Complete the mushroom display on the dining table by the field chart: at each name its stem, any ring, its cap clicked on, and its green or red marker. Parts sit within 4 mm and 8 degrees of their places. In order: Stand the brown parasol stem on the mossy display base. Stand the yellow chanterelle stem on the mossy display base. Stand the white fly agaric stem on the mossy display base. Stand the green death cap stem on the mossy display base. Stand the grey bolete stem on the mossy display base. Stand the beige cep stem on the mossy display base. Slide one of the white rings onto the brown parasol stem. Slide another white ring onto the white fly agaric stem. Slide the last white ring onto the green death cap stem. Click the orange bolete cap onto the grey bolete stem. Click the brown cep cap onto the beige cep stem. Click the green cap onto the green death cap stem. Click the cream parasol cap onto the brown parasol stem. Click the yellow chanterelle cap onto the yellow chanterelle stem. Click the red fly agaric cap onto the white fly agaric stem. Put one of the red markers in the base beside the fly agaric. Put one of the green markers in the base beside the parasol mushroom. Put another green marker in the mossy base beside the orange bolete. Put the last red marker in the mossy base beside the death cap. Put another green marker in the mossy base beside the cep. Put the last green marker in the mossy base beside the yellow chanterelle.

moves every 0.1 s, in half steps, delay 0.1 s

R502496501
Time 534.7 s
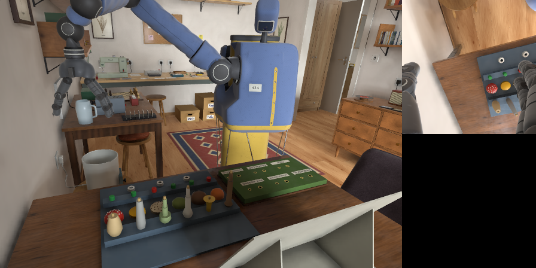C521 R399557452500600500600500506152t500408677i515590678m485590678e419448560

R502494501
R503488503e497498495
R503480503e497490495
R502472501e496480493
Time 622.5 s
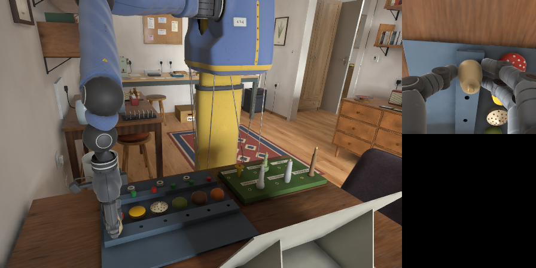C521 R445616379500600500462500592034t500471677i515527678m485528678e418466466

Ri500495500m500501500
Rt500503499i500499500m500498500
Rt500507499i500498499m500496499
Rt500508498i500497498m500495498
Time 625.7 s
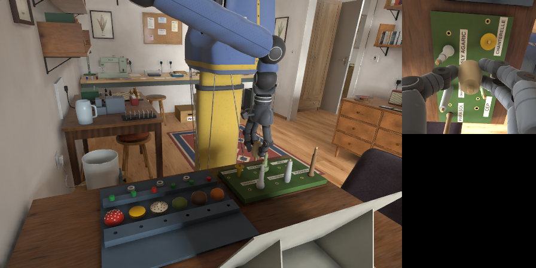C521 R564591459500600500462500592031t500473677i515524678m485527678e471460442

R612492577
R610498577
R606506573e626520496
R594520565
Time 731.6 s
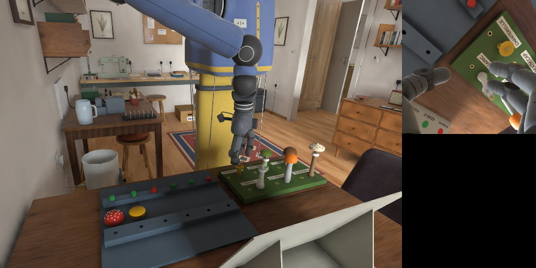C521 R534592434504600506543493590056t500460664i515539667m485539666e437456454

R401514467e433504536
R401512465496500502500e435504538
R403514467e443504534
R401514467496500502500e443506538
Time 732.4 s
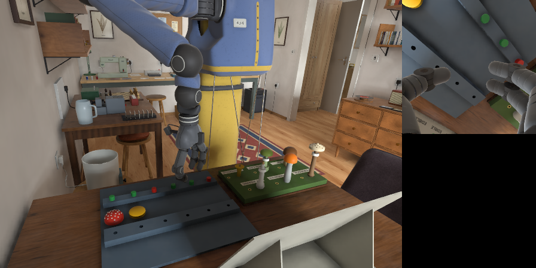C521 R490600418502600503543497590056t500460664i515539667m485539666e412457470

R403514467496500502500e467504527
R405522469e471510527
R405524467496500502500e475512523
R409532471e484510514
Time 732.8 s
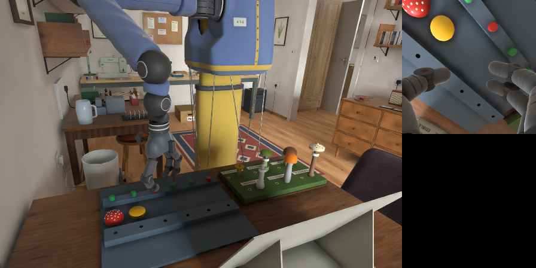C521 R468605410501600502542498591056t500460664i515539667m485539666e405458476

R417538474
R439538480496502502500
R462538487
R484528494
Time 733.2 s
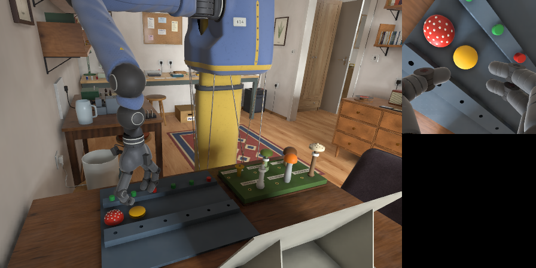C521 R454614405500600501543499590056t500460664i515539667m485539666e404461477

R494518500
hold
R500500504
hold
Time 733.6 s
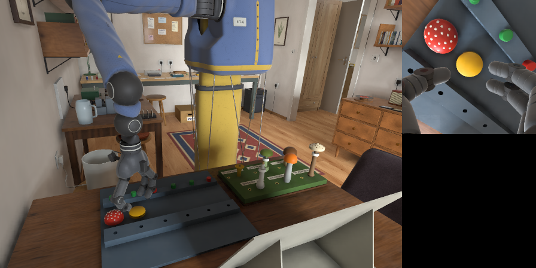C521 R453617405500600500543500590056t500460664i515539667m485539666e404463477

hold
hold
hold
R502494502
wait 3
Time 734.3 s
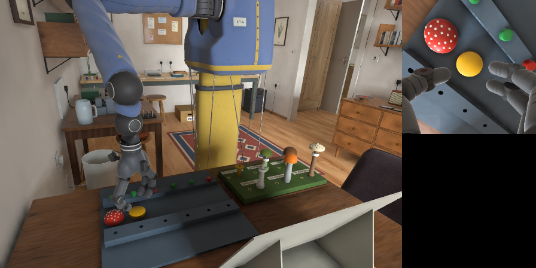C521 R453617405500600500543500590056t500460664i515539667m485539666e404463477

R500508504
R500522506
R500534504
R500540502
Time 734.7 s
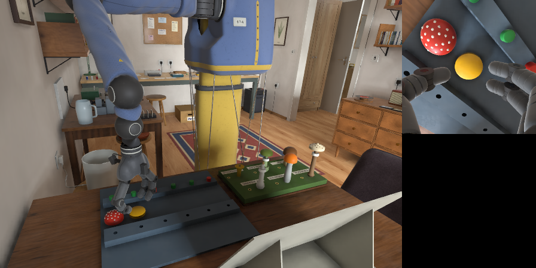C521 R453622405500600500543500590056t500460664i515539667m485539666e406465476

R500530502e512530492
R500518504e502528502
hold
R502498504
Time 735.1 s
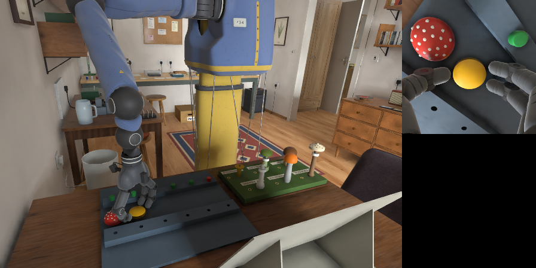C521 R453627405500600500543500590056t500460664i515539667m485539666e406469476

R502498502
hold
Rt500502498i500496494m500495494
R502500502t500505494i500495493
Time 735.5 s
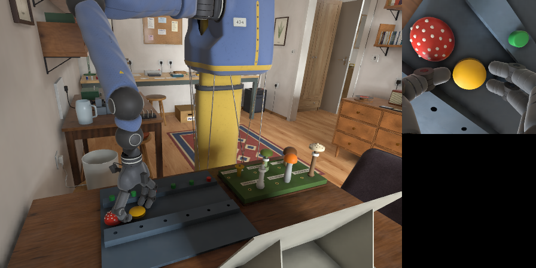C521 R453627405500600500543500590054t500461664i515538665m485538665e407469476

R502504502m500495495
R502504502i500496498m500496498
R502504502i500495500m500496499
Rm500495500
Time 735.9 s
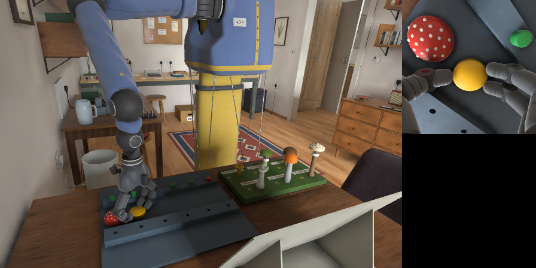C521 R453629405500600500543500590045t500465658i515532660m485532660e407470475

R500500502t500498504i500499500m500499500
Rt500503502i500498499m500498499
Rt500507500i500496498m500496498
Rt500508499i500495498m500494498
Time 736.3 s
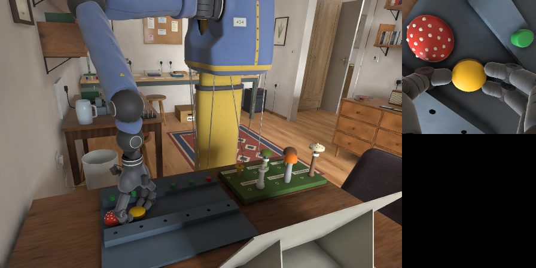C521 R453629405500600500543500590043t500465660i515531660m485531660e407470475

R500498504t500508497i500493498m500493498
R502488504t500509495i500491498m500491498
R504474506
R514456512t500509495
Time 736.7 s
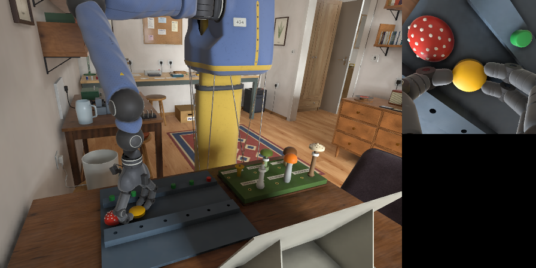C521 R453627405500600500543500590042t500466659i515530660m485530660e406469476

R531446521t500508497i500493498m500493498
R553446534t500507497i500494498m500494498
R573450546i500493497m500493498e504484494
R584458552t500508497i500492497m500492498
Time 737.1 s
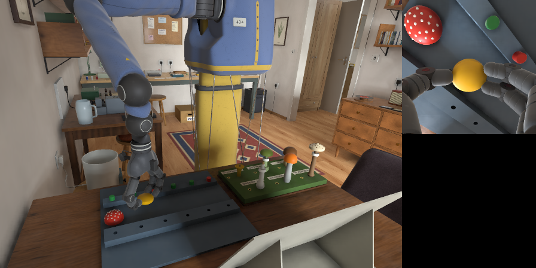C521 R464616412500600499543501590042t500466658i515530660m485530660e404465478

R588464553t500509496
R590472555
R590474557t500508497i500493497m500493497e525496477
R588476557t500506498i500494498m500494498
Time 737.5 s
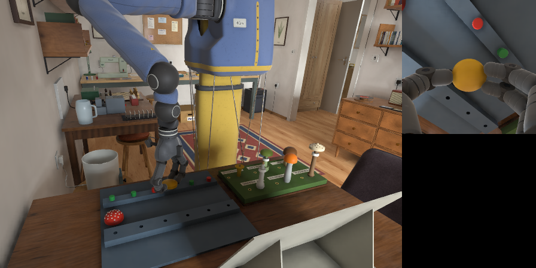C521 R483610423500600499543501590041t500466658i515530660m485530661e407464474

R588476555
R588478557
R590476557t500507498i500493498m500493498e541504469
R590476557i500494498m500494498e547498465
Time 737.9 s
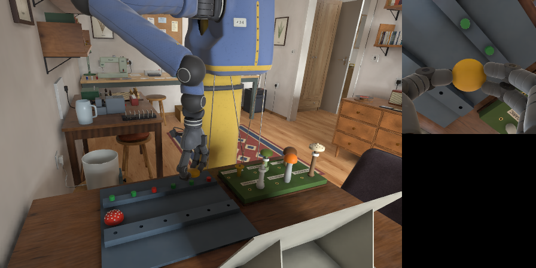C521 R502605435500600499543501590042t500466658i515530660m485530661e415464468

R590478555t500508498i500493498m500493498
R590480557t500506498i500494498m500494498
R590480557502500500500t500507498i500493498m500493498
R590484557t500506498i500494498m500494498e567504460
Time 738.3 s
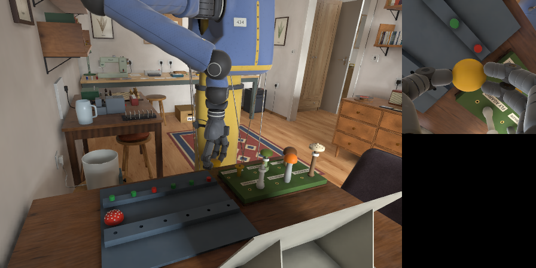C521 R521601447500600499543501590042t500466658i515530660m485530661e427465460

R590490557t500507498
R586500555t500508497i500493497m500493497
R578510550502500500500t500507498i500494498m500494498
R555522536t500506498
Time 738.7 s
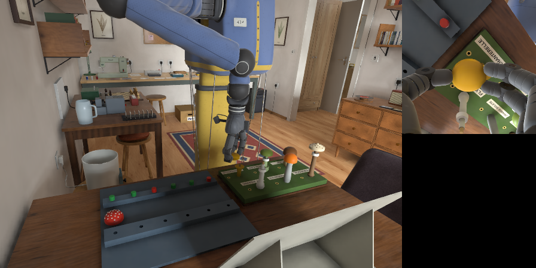C521 R540602458500600500543501590042t500466658i515530660m485530661e443468452

R533532523e534520487
R514528512e516516496
R504518504t500507498
hold
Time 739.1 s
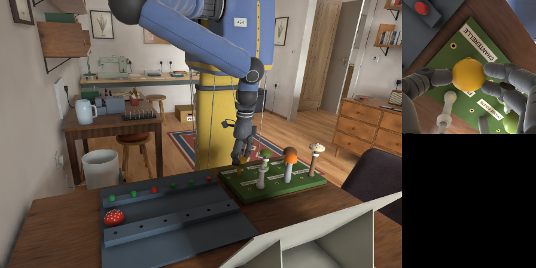C521 R544608460500600500543500590042t500466658i515530660m485530661e449472450

hold
hold
R502500502502500498500
R502504504506500496500
